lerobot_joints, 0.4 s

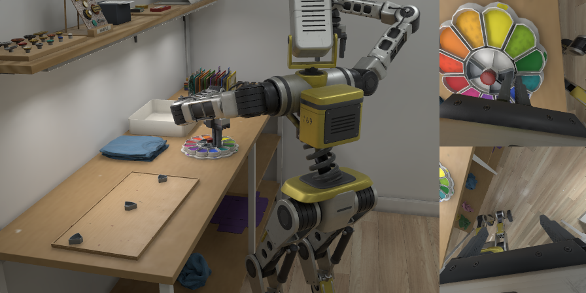R joints -7 128 31 106 -48 97 -149, 340 -317 1154, 0 0 -100, 0 -100 0, 110. L joints 71 25 -80 80 73 -89 -22, 502 109 820, 0 0 -100, -97 -24 0, 10. Torso joints 374. Base. Camera -1305 1032 1588, 83 -43 -36, -47 -88 -2
{"right_j1.pos": -6.9, "right_j2.pos": 127.5, "right_j3.pos": 30.8, "right_j4.pos": 105.7, "right_j5.pos": -48.0, "right_j6.pos": 97.1, "right_j7.pos": -148.8, "right_grip.pos": 100, "left_j1.pos": 71.1, "left_j2.pos": 24.7, "left_j3.pos": -79.8, "left_j4.pos": 79.7, "left_j5.pos": 72.6, "left_j6.pos": -88.7, "left_j7.pos": -22.5, "left_grip.pos": 9, "t1.pos": 373.9, "forward.pos": 0.0, "left.pos": 0.0, "turn_left.pos": 0.0}

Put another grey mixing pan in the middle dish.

{"right_j1.pos": -6.9, "right_j2.pos": 127.4, "right_j3.pos": 30.8, "right_j4.pos": 105.8, "right_j5.pos": -48.1, "right_j6.pos": 97.1, "right_j7.pos": -148.7, "right_grip.pos": 100, "left_j1.pos": 72.2, "left_j2.pos": 25.0, "left_j3.pos": -80.8, "left_j4.pos": 79.9, "left_j5.pos": 73.8, "left_j6.pos": -88.5, "left_j7.pos": -22.3, "left_grip.pos": 11, "t1.pos": 374.3, "forward.pos": 0.1, "left.pos": 0.0, "turn_left.pos": 0.0}
